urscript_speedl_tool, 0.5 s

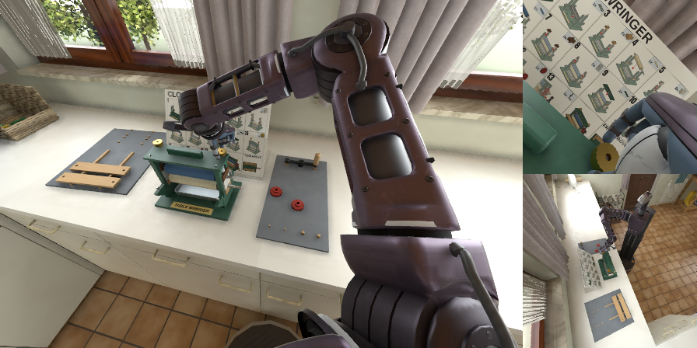R -121 353 433, -1 100 0, 16 1 99, 19, tips 13 18 104, 15 61 106, 6 38 53, -9 36 47, -18 35 44. Base. Head -28 46. Camera 561, 0 72 69, 100 0 0

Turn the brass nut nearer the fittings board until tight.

speedl(in_tool([0.000, 0.001, 0.000, 0.00, 0.00, 0.00]), a=5)
rq_move(161)
set_thumb([0.000, 0.004, 0.000])
set_index([-0.002, -0.003, 0.000])
set_middle([0.000, -0.001, 0.012])
set_ring([0.000, -0.003, 0.013])
set_little([0.002, -0.002, 0.006])
set_base([0.000, 0.000, 0.000])
set_head([0.00, 0.00])
